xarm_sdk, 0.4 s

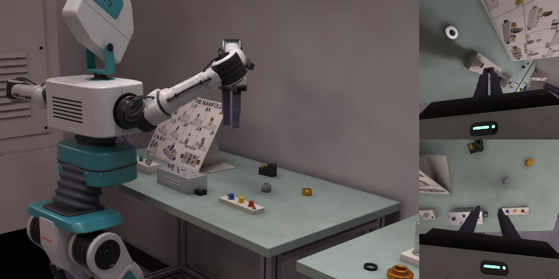R 401 -293 1064, 0 0 -100, -30 -95 0, 52. L 369 228 909, 17 -70 -69, 55 -51 66, 7. Base. Camera -1121 -1632 1462, 71 67 -22, 69 -73 0
right.set_servo_cartesian([401.3, -293.1, 1064.4, -180.0, 0.0, -17.7])
right.set_gripper_position(347)
left.set_servo_cartesian([369.4, 227.9, 908.6, 136.6, 17.4, 31.2])
left.set_gripper_position(44)
base.move(0.0, 0.0, 0.0)

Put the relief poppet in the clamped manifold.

left.set_servo_cartesian([368.7, 226.3, 912.0, 139.9, -17.9, -2.9])
left.set_gripper_position(0)
base.move(-0.1, 0.1, 0.0)
